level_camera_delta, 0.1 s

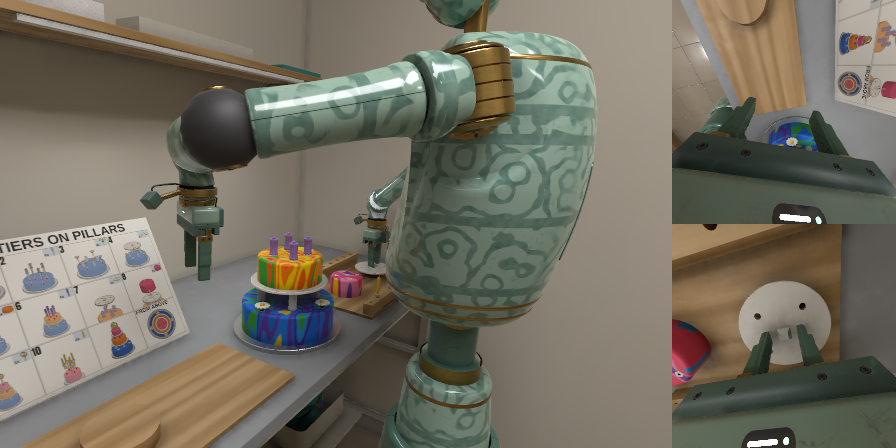R 156 431 1385, 0 100 -1, 51 1 86, 36. L -248 261 746, -2 100 -1, -56 0 83, 76. Base. Camera 1292, 1 21 98, 100 -6 0

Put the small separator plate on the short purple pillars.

R500506500500500500500 L500500500 B500500500
